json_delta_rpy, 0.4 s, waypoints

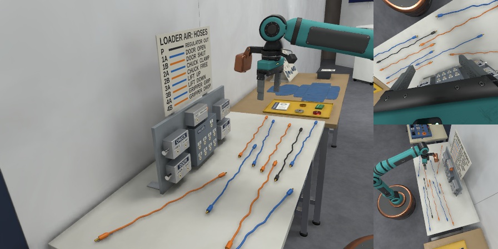R 557 201 355, 5 0 -100, -1 100 0, 110. Camera 63 1135 650, 66 -66 -36, -73 -68 -8

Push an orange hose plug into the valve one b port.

{"arm": {"position": {"x": -29.2, "y": -18.1, "z": -31.4}, "rotation": {"roll": 0.5, "pitch": -27.3, "yaw": 5.5}}}
